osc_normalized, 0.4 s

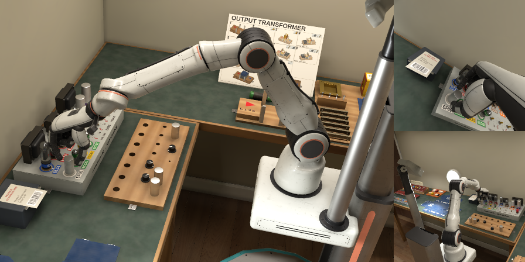R 774 166 117, 3 2 -100, 100 -7 3, 24, tips 21 35 177, 22 98 179, 9 61 101, -14 58 87, -31 56 80. Base. Camera 232 1339 1152, 10 -81 -58, -98 -19 9

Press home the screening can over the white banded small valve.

[-0.003, -0.002, 0.073, 0.000, 0.000, 0.000, 0.66, 0.000, 0.000, 0.000, 0.001, -0.004, -0.006, 0.000, 0.001, 0.009, 0.001, -0.003, 0.027, 0.004, 0.000, 0.006, 0.000, 0.000, 0.000]
